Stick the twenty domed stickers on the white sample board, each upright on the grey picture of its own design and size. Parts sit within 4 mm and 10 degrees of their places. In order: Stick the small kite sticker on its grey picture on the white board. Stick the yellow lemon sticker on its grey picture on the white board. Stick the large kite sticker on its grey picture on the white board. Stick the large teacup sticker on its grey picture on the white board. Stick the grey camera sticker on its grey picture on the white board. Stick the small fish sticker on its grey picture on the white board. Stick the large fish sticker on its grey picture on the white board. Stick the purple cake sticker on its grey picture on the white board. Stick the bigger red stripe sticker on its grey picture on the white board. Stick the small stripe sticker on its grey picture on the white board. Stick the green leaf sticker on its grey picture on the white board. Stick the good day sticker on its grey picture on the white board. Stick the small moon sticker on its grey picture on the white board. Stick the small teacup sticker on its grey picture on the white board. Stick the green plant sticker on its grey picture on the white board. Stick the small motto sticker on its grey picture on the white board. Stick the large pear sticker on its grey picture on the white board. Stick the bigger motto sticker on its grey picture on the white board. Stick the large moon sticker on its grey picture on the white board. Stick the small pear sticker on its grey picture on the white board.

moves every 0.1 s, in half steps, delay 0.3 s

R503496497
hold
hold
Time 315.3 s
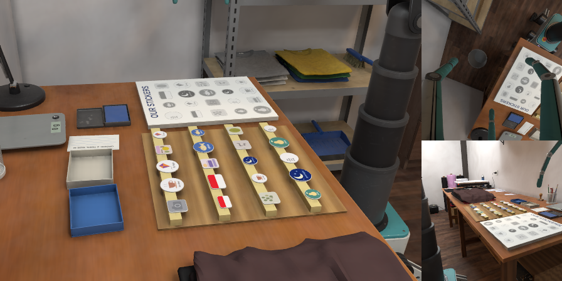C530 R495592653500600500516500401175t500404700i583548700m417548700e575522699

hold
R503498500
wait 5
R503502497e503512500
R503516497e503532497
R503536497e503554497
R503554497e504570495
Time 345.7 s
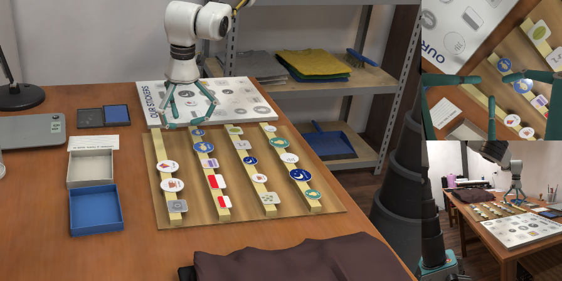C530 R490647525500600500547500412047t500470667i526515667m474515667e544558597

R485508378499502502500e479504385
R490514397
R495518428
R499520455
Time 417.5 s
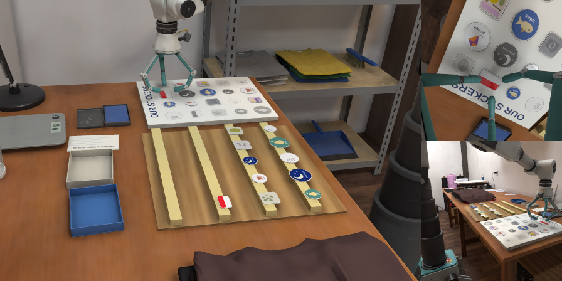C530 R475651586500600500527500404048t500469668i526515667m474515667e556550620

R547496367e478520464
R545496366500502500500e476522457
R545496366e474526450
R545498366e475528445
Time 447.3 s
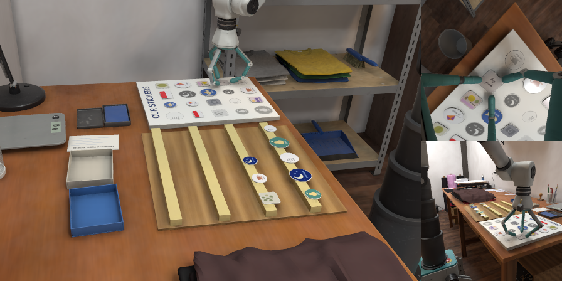C530 R518655616500600500551500414046t500470667i526515667m475514667e586528647

R518482379
R519492372e463534479
R519496369500502500500e461544475
R519496369e455546470
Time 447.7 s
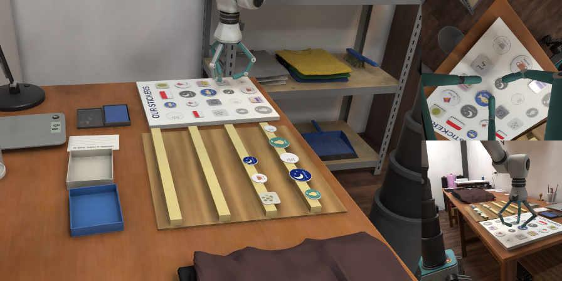C530 R519648605500600500550500414047t500470667i526515667m474515667e586528647

R521498369
R520498371
R519498372500502500500
R519496369
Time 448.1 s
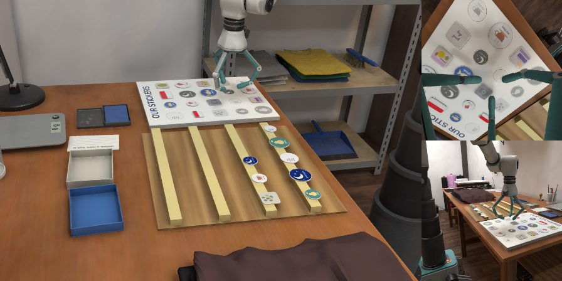C530 R522647583500600500549500413047t500470667i526515667m474515667e580535642

R519498369
R519498369
R520498371
R520498371500502500500
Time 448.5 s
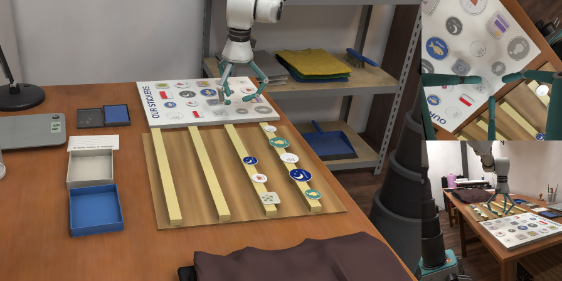C530 R525647561500600500548500413047t500470667i526515667m474515667e571545634

R517498371e449552418
R517498371e450548411
R517496371499502502500
R520498371
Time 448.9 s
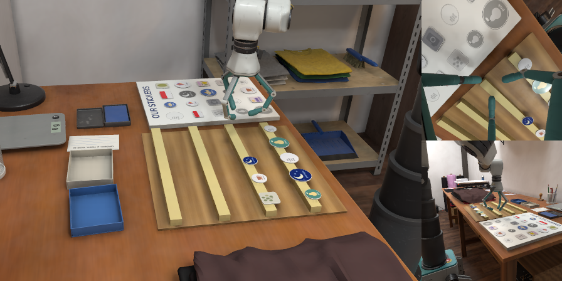C530 R528647542500600500548500412047t500470667i526515667m474515667e562556622

R519500372
R517508384500502500500
R514516399
R512522429
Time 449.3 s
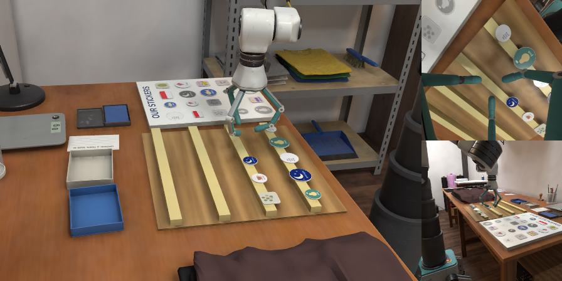C530 R531647520500600500547500412047t500470667i526515667m474515667e553565605

R509522455
R505518478
R503510490
hold
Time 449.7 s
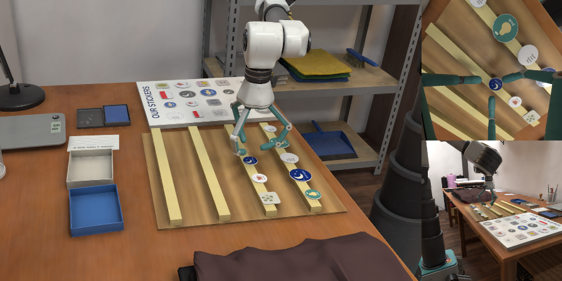C530 R533649500500600500546500411047t500470667i526515667m474515667e549572589

hold
hold
hold
hold
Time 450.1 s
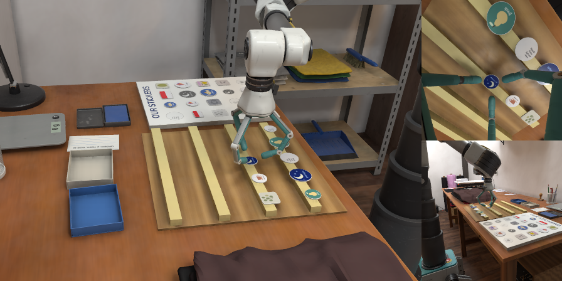C530 R534652497500600500546500411047t500470667i526515667m474515667e549573586

R501508498t500504500i496498500m504498500
R501516498
R501520498t500504500i496498500m504498500
R501516498i498499499
Rt500505498i494497497m506496497
Rt500501500i498499500m502499500
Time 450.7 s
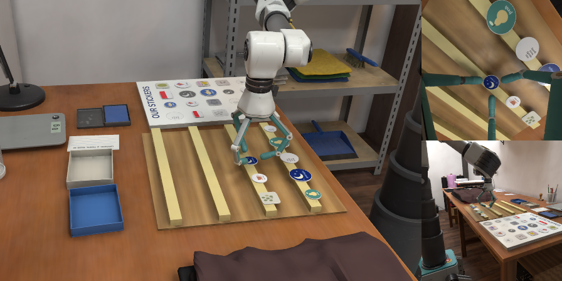C530 R534653497500600500546500411043t500472667i524514667m476514667e550574586

Rt500499501i501500501m499500501
Rt500498502i503501502
Ri502501501
Rt500499501
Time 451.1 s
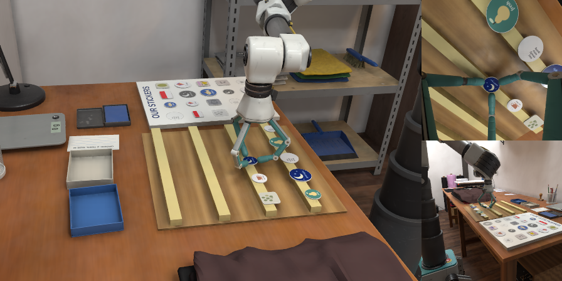C530 R534656497500600500546500411031t500477666i519511666m482511665e550574586

Rt500504501i496498500m504498500
hold
Rt500504500i496498500m504498500
Rt500501499i498499499m501499499
Rt500503498i495497498m503498498
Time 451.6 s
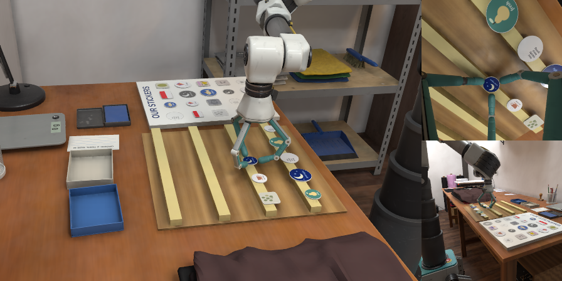C530 R533656497500600500546500411035t500477667i521512667m479512667e550574586

hold
Rt500504499i494497498m504498498
Rm505497498
Rt500505498i493496497m506497497
Rt500506498i492495497m507496497
Rt500507497i491495496m508496496
hold
Rt500508496i489494495m509495495
hold
Rt500509496i488493494m511494495
hold
Rt500510495i486492493m512493494
R503498497
R501494498
R502486501
R501476508t500507497i490495496m509495496
R499468526500498500500
R497464544
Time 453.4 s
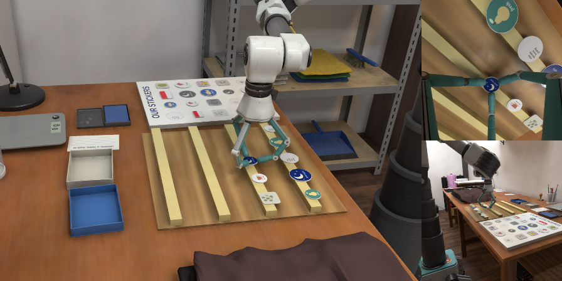C530 R534655497500600500546500411028t500480666i519511667m482510667e550574586

R495468571i490494495
R494474594
R493484614
R489492624500498500500
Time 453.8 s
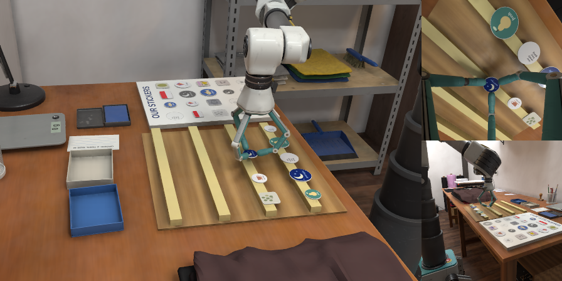C530 R533651500500600500547500412028t500480666i519511668m482510667e550572590

R488496629
R489498632e547438605
R490498630
R488496629
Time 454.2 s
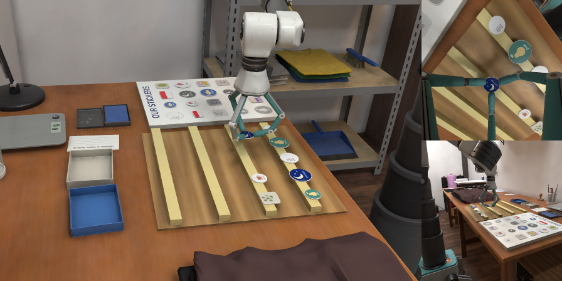C530 R531648518500600500547500412028t500480666i519511668m482510667e554566606

R488498629503498500500
R490496630
R489498632
R489496632
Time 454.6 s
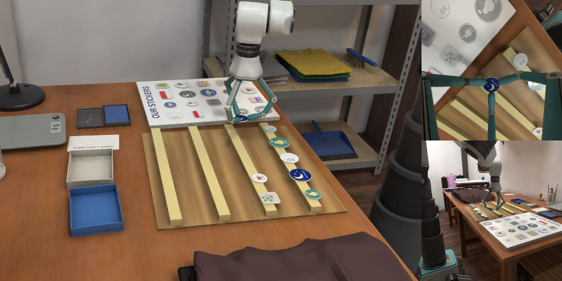C530 R529648540500600500548499412028t500480666i519511668m482510667e563555623

R487496630
R490498630500498500500
R490500630
R488504629
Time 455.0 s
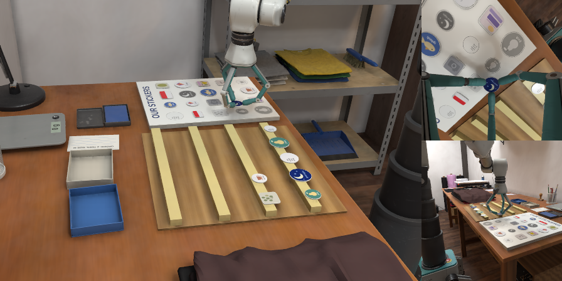C530 R526648563500600500549500413028t500480666i519511668m482510667e572544636

R490516614
R491528597499498502500
R495534569
R498534543
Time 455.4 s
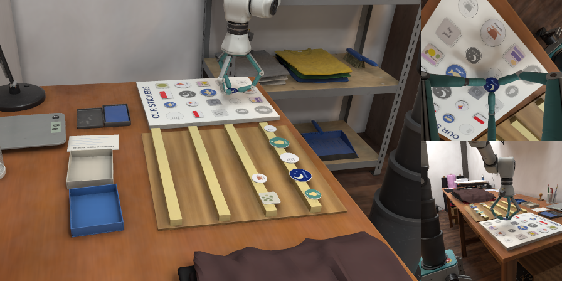C530 R524648585501600500550500413028t500480666i519511668m482510667e581534644

R502528520
R502520507
R502512501
R503506500
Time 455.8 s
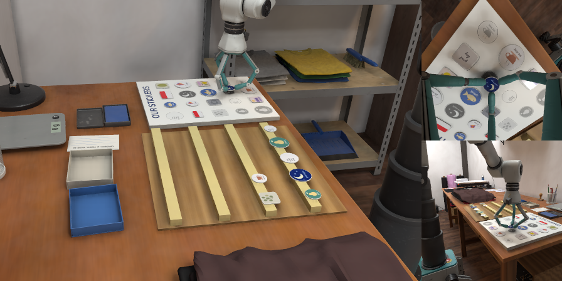C530 R523654599500600499550499414028t500480666i519511668m482510667e585531646

hold
Rm510495495
Rt500508497i488493494m511495494
Rt500509496i487492493m512494493
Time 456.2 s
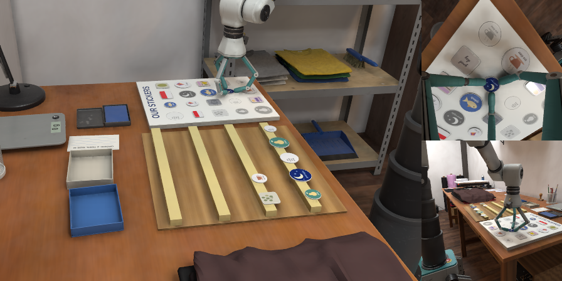C530 R523657600500600499550499414028t500480666i519511667m482510667e584532645

Rt500510496m513493493
hold
Rt500505498i493496497m507497497
Rt500499500i499500500m501500500
Ri501500500m499500500
Rt500498500i502501500m498501500
Rt500497500m497501500
Ri502501500m498501500
Rt500497501m499501500
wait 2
R501498498
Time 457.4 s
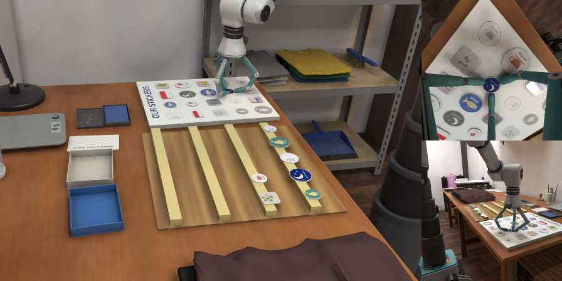C530 R523657600500600500550500414034t500477666i521512667m480511667e584532645

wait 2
R503490497
R502482494
R503466487m499500500
R505454473m499501500
R508450447
R511454418500502500500
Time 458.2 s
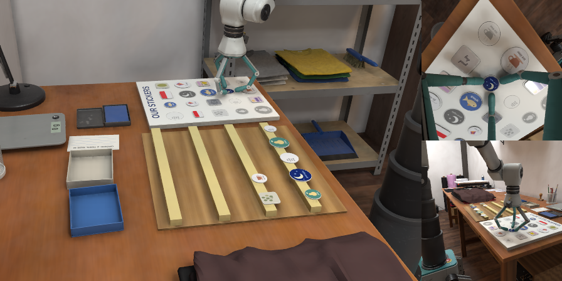C530 R523656600500600500550500414035t500476667i521512667m480512667e584532645

R515468392
R516482378e458540472
R517492371
R517496368
